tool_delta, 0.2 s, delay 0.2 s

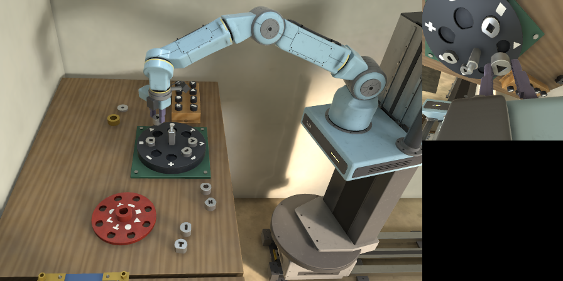R -109 758 979, 1 100 0, -77 0 64, 29. Camera 880, 5 65 76, 100 -7 0

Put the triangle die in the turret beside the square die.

R495509536500500502471
